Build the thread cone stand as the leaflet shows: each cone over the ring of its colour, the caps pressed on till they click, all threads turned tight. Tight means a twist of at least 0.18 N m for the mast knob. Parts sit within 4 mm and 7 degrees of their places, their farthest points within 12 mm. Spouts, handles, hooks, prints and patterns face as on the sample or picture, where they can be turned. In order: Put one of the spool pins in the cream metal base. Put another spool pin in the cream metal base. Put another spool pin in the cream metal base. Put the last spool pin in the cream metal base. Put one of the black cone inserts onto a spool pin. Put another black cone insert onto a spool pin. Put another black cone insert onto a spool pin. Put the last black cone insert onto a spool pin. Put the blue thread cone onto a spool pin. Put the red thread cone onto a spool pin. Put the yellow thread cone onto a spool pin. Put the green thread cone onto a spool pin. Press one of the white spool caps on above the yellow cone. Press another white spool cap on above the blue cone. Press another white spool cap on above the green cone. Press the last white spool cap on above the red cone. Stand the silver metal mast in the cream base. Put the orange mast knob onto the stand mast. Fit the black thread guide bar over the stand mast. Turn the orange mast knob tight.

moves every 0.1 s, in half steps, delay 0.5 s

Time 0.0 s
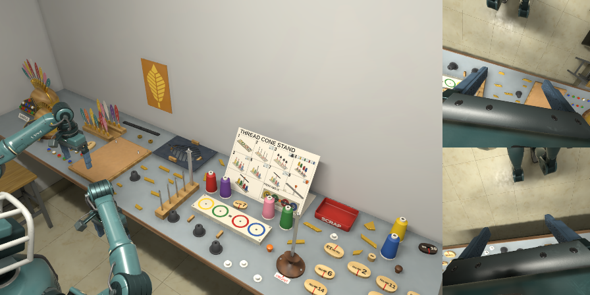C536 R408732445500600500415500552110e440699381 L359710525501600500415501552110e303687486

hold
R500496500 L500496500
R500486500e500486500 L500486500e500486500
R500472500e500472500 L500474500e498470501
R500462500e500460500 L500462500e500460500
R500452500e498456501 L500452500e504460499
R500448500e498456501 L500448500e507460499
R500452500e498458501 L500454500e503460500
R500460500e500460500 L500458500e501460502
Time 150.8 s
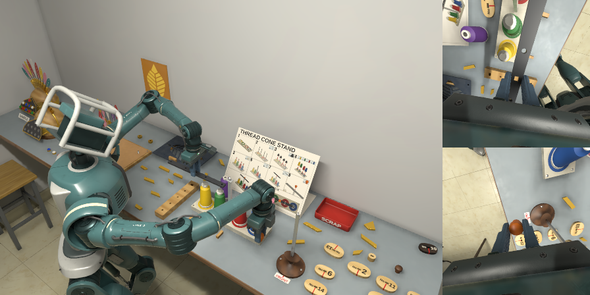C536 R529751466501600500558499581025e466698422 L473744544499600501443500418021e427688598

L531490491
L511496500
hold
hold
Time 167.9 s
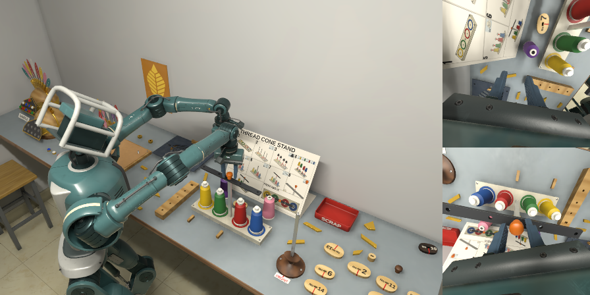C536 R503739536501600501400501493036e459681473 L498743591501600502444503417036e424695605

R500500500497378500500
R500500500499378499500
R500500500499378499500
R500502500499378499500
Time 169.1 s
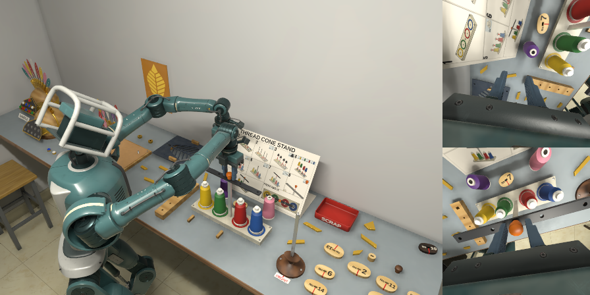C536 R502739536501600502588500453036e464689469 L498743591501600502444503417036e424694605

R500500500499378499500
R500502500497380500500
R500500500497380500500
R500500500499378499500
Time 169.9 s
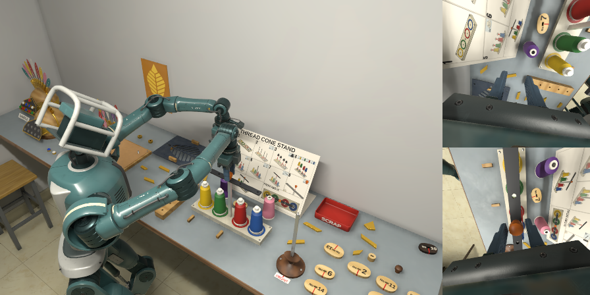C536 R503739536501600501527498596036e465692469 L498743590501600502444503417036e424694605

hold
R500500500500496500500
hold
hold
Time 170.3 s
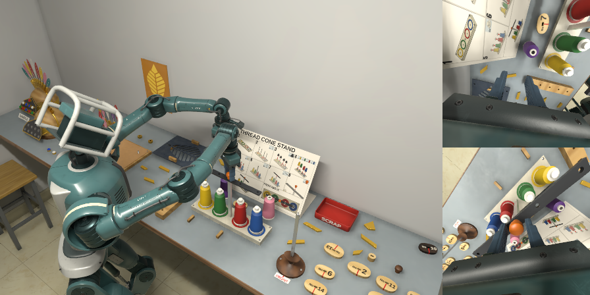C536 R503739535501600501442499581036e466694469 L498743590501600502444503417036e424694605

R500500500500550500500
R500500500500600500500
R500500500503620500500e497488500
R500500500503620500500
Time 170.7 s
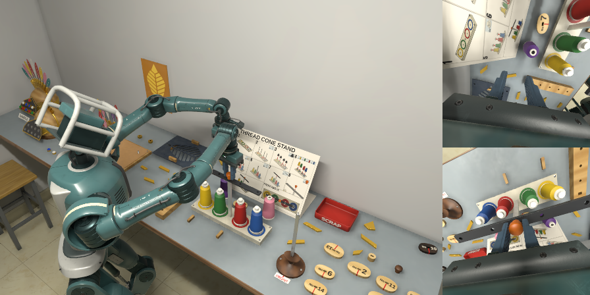C536 R503739536501600502426500567025e466695469 L498743591501600502444503417036e424694605

R500500500503622500500
R501500501503620500500
R501500501503620500500
R501500501503622500500
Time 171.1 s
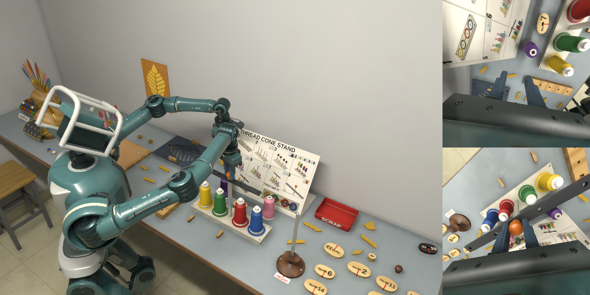C536 R503739536501600501463499593025e465693469 L498743591501600502444503417036e424695605

R501500501504622499500e497486497
R501500501504622499500
R503500500503622497500
R503500500501622499500
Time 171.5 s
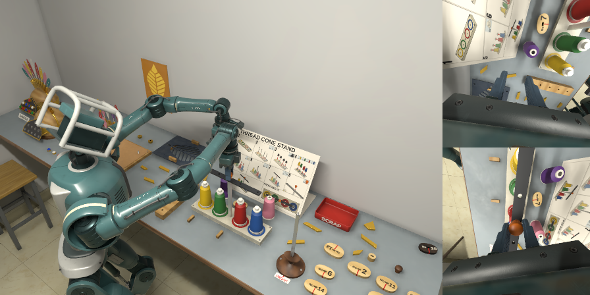C536 R502739535501600501549499587025e465692470 L498743590501600502444503417036e424695605

R503500500501620499500
R501500501501622499500
R501500501501622499500e492484500
R500500500501622499500
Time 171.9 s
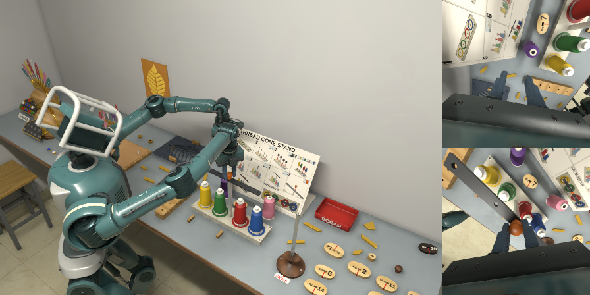C536 R502739536500600501599499515025e464690470 L498743590501600502444503417036e424695605

R500500500501622499500
R500500500501622499500
R500500500503620500500
R500500500503620500500
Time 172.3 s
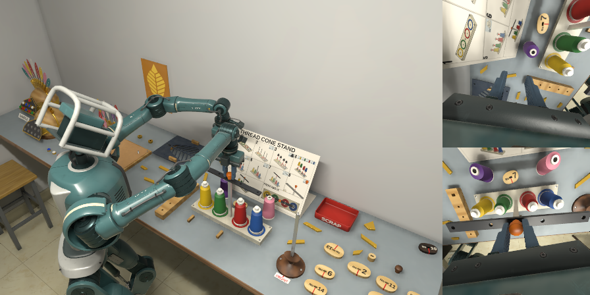C536 R502739536500600501574501432025e463688470 L498743590501600502444503417036e424695605

R501500501503622500500e489484509
R501500501503622500500
R501498501503620500500
R501498501503620500500
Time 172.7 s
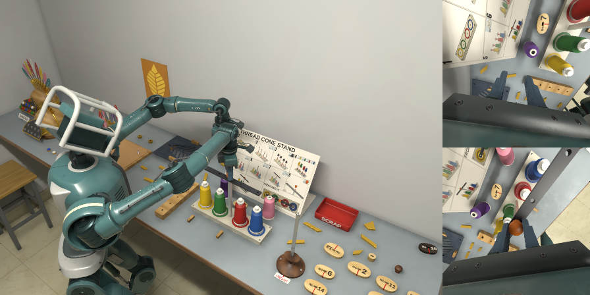C536 R502740536501600501493501400025e462685471 L498743590501600502444503417036e424695605

R501498501504622499500
R501498501504614499500
R503498500501572499500
R503498500501528499500
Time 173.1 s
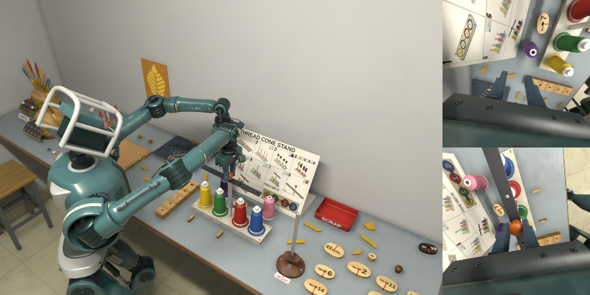C536 R502740535501600500418501443025e460683473 L498743591501600502444503417036e424695605

hold
R500498500
hold
R500498500500500497511
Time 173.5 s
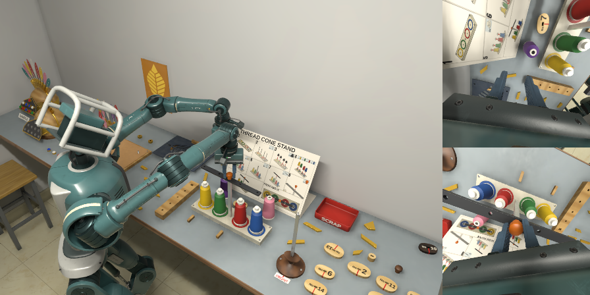C536 R502740536501600501402500522025e458681474 L498743591501600502444503417036e424695605

hold
hold
hold
R500502500500490500500
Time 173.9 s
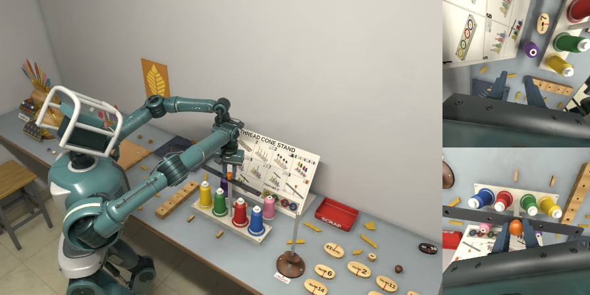C536 R502740536501600502404500527025e458681473 L498743590501600502444503417036e425695605

R500500500497450500500
R500500500497406500500
R500502500497382500500
R500502500497380500500
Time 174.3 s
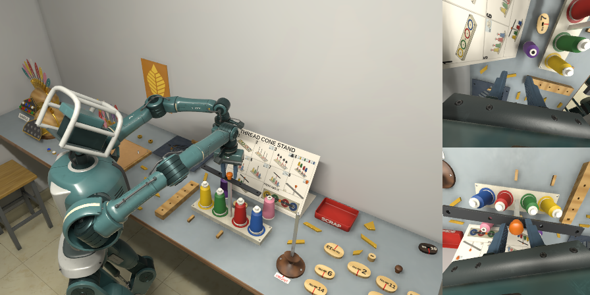C536 R503739536502600502404501527036e458680473 L498743590501600502444503417036e425695605

R500500500499378499500e506506494
R500502500499378499500
R500502500499378499500
R500502500497378500500
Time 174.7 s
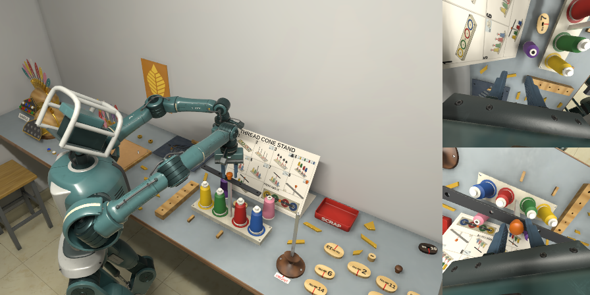C536 R503739536501600501402502481036e460682472 L498743591501600502444503417036e424695605

R500500500497378500500
R500500500499380499500
R500500500499380499500
R500500500499378499500
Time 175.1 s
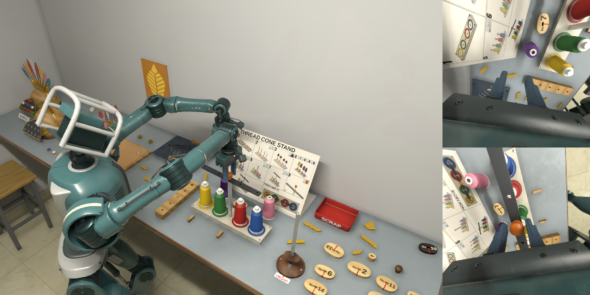C536 R502740536501600501454502411036e461685471 L498743590501600502444503417036e424695605

R500500500497378500500
R500500500497378500500
R500502500499378499500e504504499
R500500500499380499500
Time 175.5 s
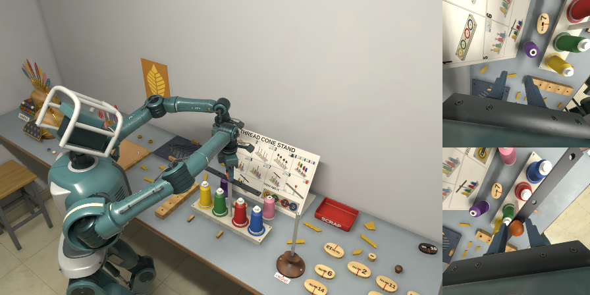C536 R503739536501600502540501408036e463687470 L498743591501600502444503417036e424695605

R500498500499380499500
R500500500497378500500
R501502499497378500500
R500502500497378500500
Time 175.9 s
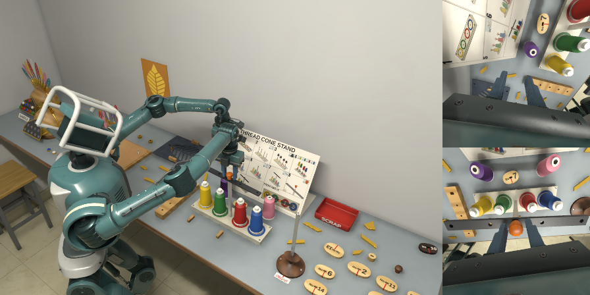C536 R503740536501600501597499475036e464690470 L498743591501600502444503417036e424695605

R500500500499378499500
R500500500499378499500
R500500500497378500500
R500500500497378500500
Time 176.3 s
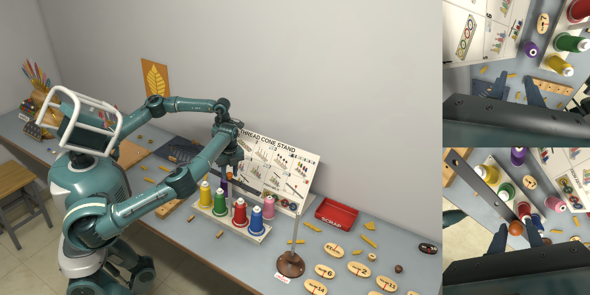C536 R503739536501600501580498560036e465692470 L498743590501600502444503417036e424695605

R499500501497380500500
R500500500497386500464
R500502500500428500500
R500500500500472500500
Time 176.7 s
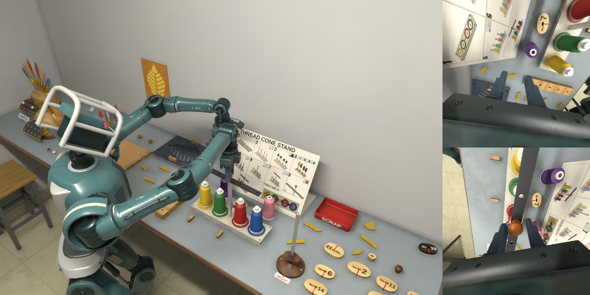C536 R503740535502600501503498600036e465694469 L498743590501600502444503417036e424695605

hold
hold
hold
hold
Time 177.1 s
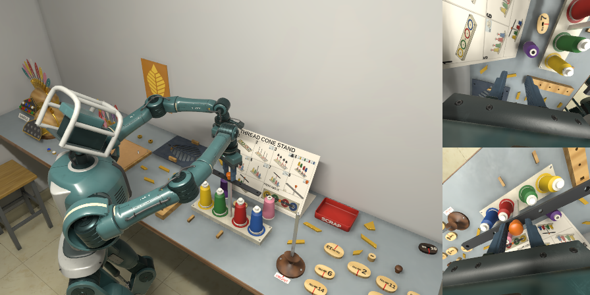C536 R503739536501600501428500570031e466695469 L498743591501600502444503417036e424695605

R500500500500550500500e496490501
R500500500503600500500
R500500500503620500500
R500500500503622500500
R499500501503622500500
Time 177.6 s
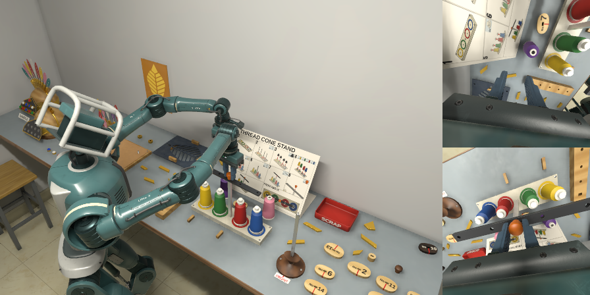C536 R503740536501600501425500566025e466695469 L498743591501600502444503417036e424695605

R500500503503622500500
R501500501503622500500
R501500501504622499500e497486497
R501500501504622499500
